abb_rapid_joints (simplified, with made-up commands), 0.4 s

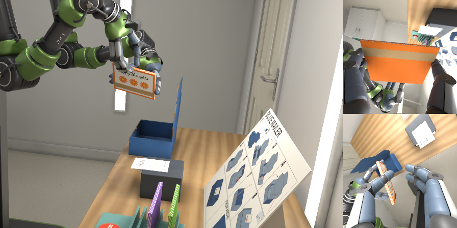R joints 23 11 129 61 -103 129, 516 -249 336, 33 23 -92, -43 -82 -36, 23, tips 0 -21 145, 12 20 147, -12 20 147. L joints -21 10 102 39 -61 -143, 509 -135 255, -21 -86 -46, 98 -16 -14, 126, tips 0 77 144, 12 -78 144, -12 -78 144. Torso joints 697. Base. Camera 722 -1307 503, -7 96 -27, 99 10 9
T_ROB_R: MoveAbsJ [22.5,10.9,129.1,61.2,-102.5,129.1], v10, fine, tool0;
T_ROB_R: g_MoveTo 23.5;
T_ROB_R: Set_thumb [0.0,-20.8,145.2];
T_ROB_R: Set_index [11.5,19.8,147.1];
T_ROB_R: Set_middle [-11.5,19.7,146.7];
T_ROB_L: MoveAbsJ [-20.6,9.7,102.4,38.9,-60.6,-142.9], v10, fine, tool0;
T_ROB_L: g_MoveTo 126.1;
T_ROB_L: Set_thumb [0.0,76.7,144.1];
T_ROB_L: Set_index [11.5,-78.1,144.1];
T_ROB_L: Set_middle [-11.5,-77.8,144.1];
Set_torso [697.2];
Set_base [0.0,0.0,0.0];

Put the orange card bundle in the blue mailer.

T_ROB_R: MoveAbsJ [27.1,14.5,115.4,44.3,-93.9,130.4], v300, fine, tool0;
T_ROB_R: g_MoveTo 23.1;
T_ROB_R: Set_thumb [0.0,-21.1,145.3];
T_ROB_R: Set_index [11.5,19.9,147.1];
T_ROB_R: Set_middle [-11.5,19.3,146.7];
T_ROB_L: MoveAbsJ [-23.9,9.9,104.3,7.1,-77.2,-113.4], v400, fine, tool0;
T_ROB_L: g_MoveTo 122.6;
T_ROB_L: Set_thumb [0.0,60.7,149.1];
T_ROB_L: Set_index [11.5,-63.6,149.0];
T_ROB_L: Set_middle [-11.5,-61.8,149.1];
